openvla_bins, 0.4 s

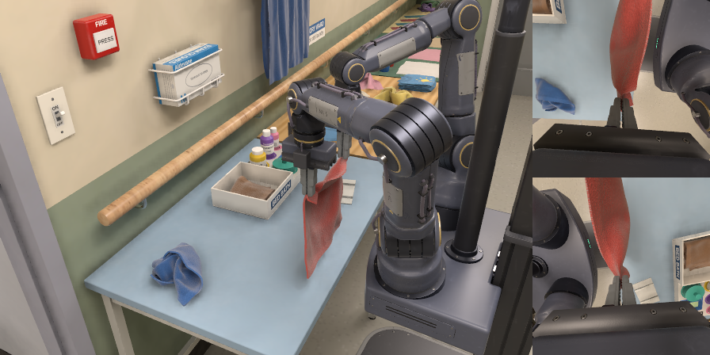R 201 -63 1209, 4 87 50, -83 -25 50, 3. L 97 27 1058, 4 86 50, 86 22 -45, 3. Base. Camera 830, -4 -86 -50

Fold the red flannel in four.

148 113 149 128 124 125 0 145 114 149 127 132 130 0 128 128 128
